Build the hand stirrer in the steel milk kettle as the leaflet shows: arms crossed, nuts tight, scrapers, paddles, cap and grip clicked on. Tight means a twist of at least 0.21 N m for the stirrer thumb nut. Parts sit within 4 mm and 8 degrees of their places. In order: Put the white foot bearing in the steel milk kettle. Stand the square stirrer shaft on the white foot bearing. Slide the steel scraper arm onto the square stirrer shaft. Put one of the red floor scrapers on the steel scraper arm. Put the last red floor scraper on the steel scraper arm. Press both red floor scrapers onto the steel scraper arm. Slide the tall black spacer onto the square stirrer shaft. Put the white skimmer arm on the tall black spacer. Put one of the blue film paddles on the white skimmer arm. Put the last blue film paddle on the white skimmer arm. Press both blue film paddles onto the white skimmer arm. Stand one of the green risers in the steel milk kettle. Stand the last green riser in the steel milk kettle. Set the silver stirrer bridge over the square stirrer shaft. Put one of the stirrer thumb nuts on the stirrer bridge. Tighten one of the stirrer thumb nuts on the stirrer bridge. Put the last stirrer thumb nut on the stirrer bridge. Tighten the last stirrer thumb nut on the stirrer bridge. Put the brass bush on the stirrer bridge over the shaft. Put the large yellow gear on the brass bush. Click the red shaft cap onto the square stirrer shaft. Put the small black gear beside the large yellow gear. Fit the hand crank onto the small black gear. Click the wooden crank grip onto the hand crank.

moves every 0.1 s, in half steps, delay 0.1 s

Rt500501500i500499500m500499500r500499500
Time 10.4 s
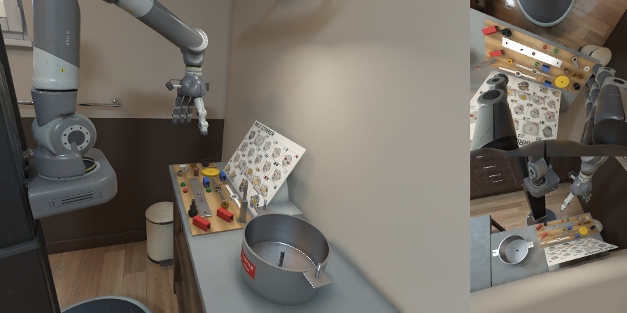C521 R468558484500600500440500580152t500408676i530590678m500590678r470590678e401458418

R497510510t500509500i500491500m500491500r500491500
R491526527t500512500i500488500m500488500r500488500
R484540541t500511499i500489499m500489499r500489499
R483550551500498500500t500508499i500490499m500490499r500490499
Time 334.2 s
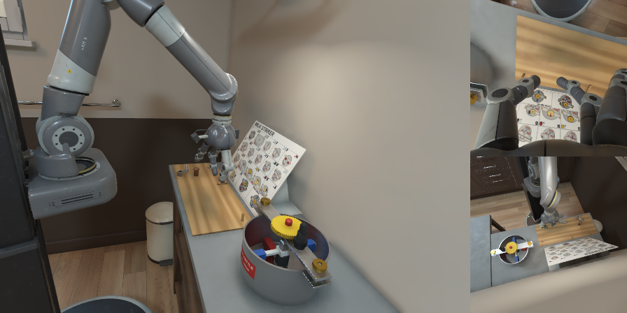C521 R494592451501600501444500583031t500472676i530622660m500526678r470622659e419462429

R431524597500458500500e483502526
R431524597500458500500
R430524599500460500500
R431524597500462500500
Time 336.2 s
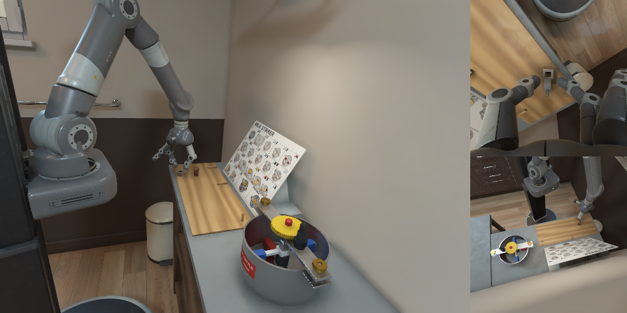C521 R452616513500600500407500538031t500472676i530622660m500526678r470622659e416473459

R499530497
R500522500
R500512500
hold
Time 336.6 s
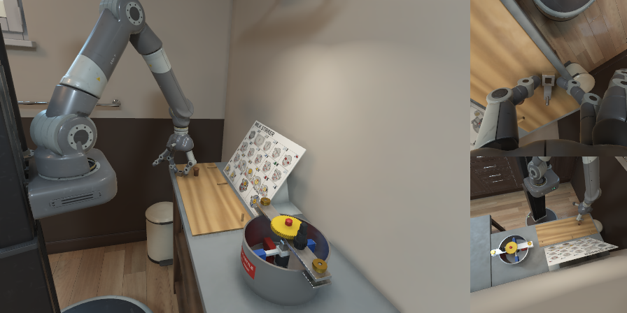C521 R452622513500600500407500538031t500472676i530622660m500526678r470622659e418475462

hold
hold
Rt500504500i500503497m500495500r500502498
Rt500510500m500494500
Rt500507500m500494500
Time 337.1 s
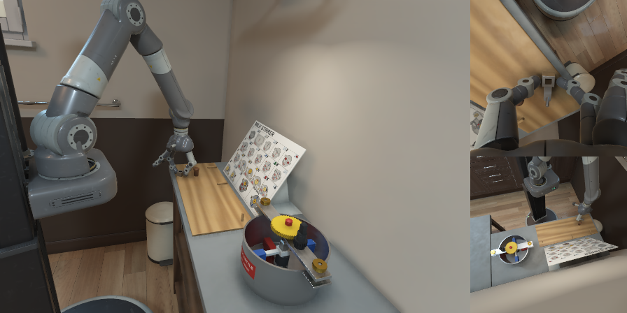C521 R452622513500600500407500538027t500473676i530621660m500524679r470622659e418475462

Rt500505500m500494500
Rt500503498m500492497
Rt500510496i500500499m500482493r500499500
Rt500517493i500497503m500472487r500496503
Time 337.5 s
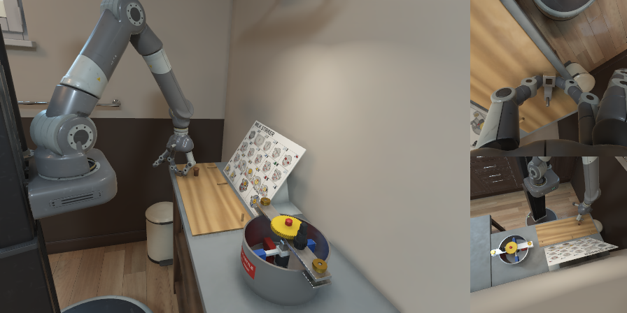C521 R452622513500600500407500538020t500477676i530621661m500521679r470621660e418475462

Rt500519492i500494505m500471486r500493505
Rt500519492i500494505r500494504
Ri500493505r500497502
Rm500471487r500499500
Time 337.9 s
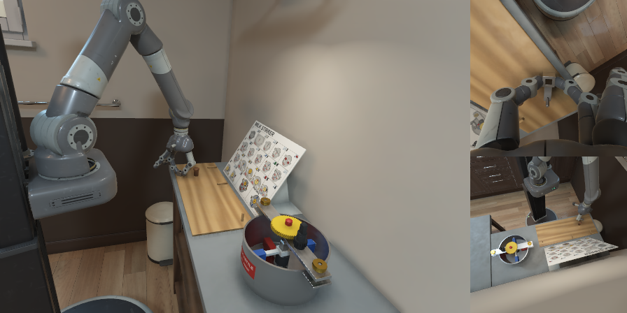C521 R452622513500600500407500538017t500479675i530613667m500520678r470608670e418475462

Ri500496503
Ri500495503
R500496500
R500478500i500499501r500505497
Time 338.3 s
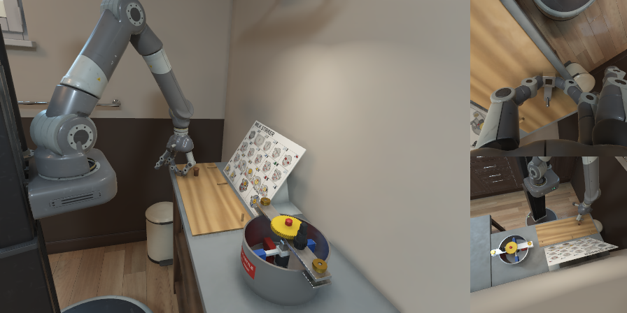C521 R452622513500600500407500538017t500479675i530607671m500519678r470603674e418475462

R504456495i500497501
R516442476
R531438455
R549442434499506502500i500495502
